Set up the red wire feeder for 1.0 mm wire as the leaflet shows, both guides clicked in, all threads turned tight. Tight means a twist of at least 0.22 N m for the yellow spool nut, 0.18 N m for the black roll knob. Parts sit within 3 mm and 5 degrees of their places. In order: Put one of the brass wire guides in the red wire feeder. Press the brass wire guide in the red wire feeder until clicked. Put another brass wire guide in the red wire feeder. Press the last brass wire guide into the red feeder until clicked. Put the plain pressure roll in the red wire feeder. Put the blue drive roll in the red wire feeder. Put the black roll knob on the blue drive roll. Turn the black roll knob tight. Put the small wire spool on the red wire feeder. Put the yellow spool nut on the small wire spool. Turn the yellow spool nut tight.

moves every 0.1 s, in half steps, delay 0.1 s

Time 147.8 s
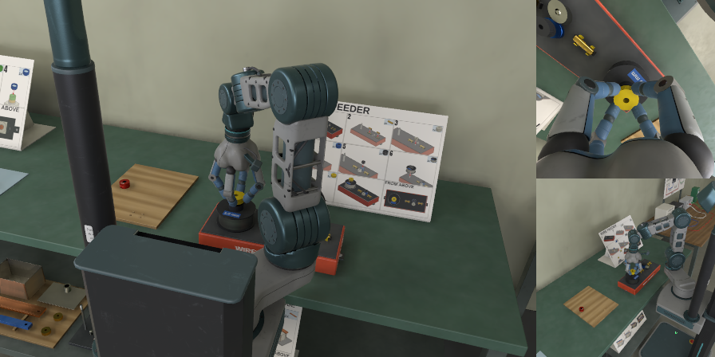C531 R488673511501600500412501547033t500475657i526500657m500527657r474500657e518581451

R499500504499612502500
R500500504499610502500
R500500504500610500500
R500500504500612500500
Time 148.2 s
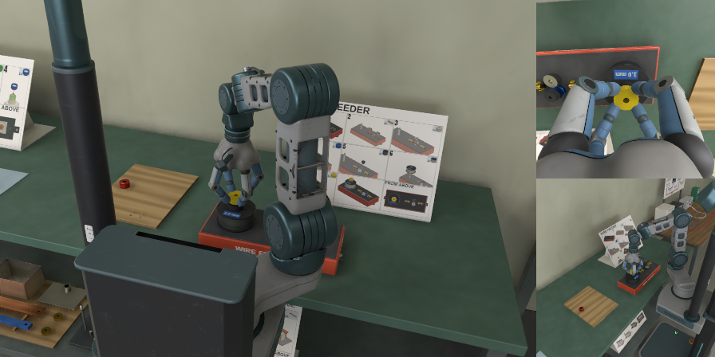C531 R487673511500600500473500596033t500475657i526500657m500527657r474500657e518581451

R500500504502612501500
R500500504502612501500
R502500505500612500500
R502500505500612500500
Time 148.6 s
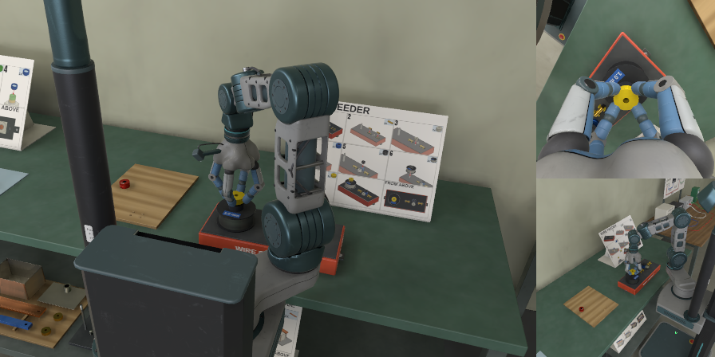C531 R487673511500600500551500586033t500475657i526500657m500527657r474500657e517580452

R503500503502612501500
R503500503502612501500
R503500503500612500500
R503500503500612500500
